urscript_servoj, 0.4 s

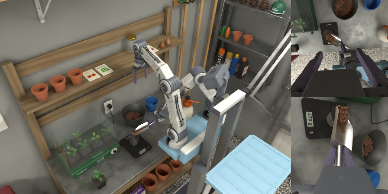R joints -64 23 125 -68 20 43, 541 178 210, 46 21 -87, 89 -15 43, 17. L joints 0 10 61 0 109 0, 635 185 567, 0 0 -100, 0 -100 0, 80. Torso joints 842. Camera -365 992 1521, 58 -49 -65, -65 -76 0
servoj([-1.1234, 0.4069, 2.1803, -1.1903, 0.3525, 0.7491]) # right
rq_move(202) # right
servoj([-0.0002, 0.1751, 1.0566, -0.0001, 1.9097, 0.0000]) # left
rq_move(0) # left
set_torso([0.842])

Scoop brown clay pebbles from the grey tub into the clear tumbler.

servoj([-1.0819, 0.4275, 1.9940, -0.4854, 0.4992, 0.0792]) # right
rq_move(255) # right
